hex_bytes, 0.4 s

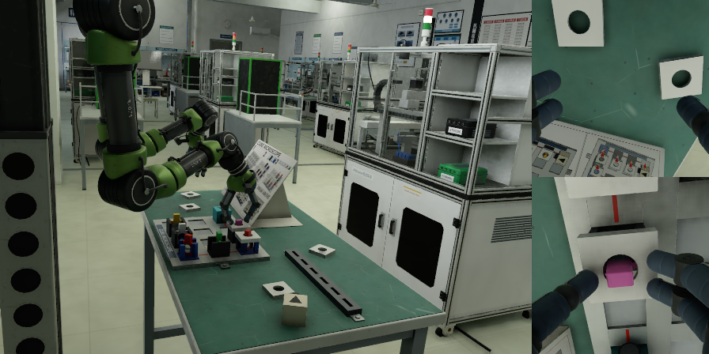R -50 455 1285, -2 100 -1, -93 -2 -38, 35, tips 0 -25 145, 12 28 147, -12 27 147. L -244 401 1653, 0 100 0, -53 0 85, 85, tips 0 51 146, 12 -51 146, -12 -51 147. Base. Camera 530, 2 24 97, 100 -7 0

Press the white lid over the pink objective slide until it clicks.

800800800800800800C308008008008007DB8008007ED800800800800800800800543800800800800800800800800800800800800
